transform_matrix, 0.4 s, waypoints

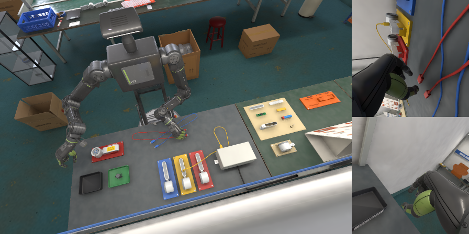R 454 -497 167, 33 -23 -92, 48 -80 36, 16, tips 15 25 124, 15 69 125, 6 43 74, -10 40 66, -22 40 59. L 400 179 33, 6 71 -71, -100 8 0, 16, tips 15 -25 125, 15 -68 125, 6 -44 75, -10 -40 66, -21 -39 59. Base. Camera 822 94 1043, -49 5 -87, 24 97 -7
right matrix: 0.817 0.476 0.326 0.454 0.556 -0.800 -0.225 -0.497 0.154 0.365 -0.918 0.167; gripper: 0.016; thumb: 0.015 0.025 0.124; index: 0.015 0.069 0.125; middle: 0.006 0.043 0.074; ring: -0.010 0.040 0.066; little: -0.022 0.040 0.059
left matrix: -0.062 -0.997 0.056 0.400 -0.704 0.083 0.705 0.179 -0.708 0.004 -0.707 0.033; gripper: 0.016; thumb: 0.015 -0.025 0.125; index: 0.015 -0.068 0.125; middle: 0.006 -0.044 0.075; ring: -0.010 -0.040 0.066; little: -0.021 -0.039 0.059
base: 0.000 0.000 0.000

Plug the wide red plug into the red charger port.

right matrix: 0.817 0.476 0.326 0.454 0.556 -0.800 -0.226 -0.497 0.153 0.366 -0.918 0.167; gripper: 0.015; index: 0.015 0.068 0.125; little: -0.021 0.040 0.059
left matrix: -0.068 -0.996 0.062 0.398 -0.703 0.092 0.705 0.175 -0.708 0.004 -0.706 0.011; ring: -0.010 -0.041 0.066
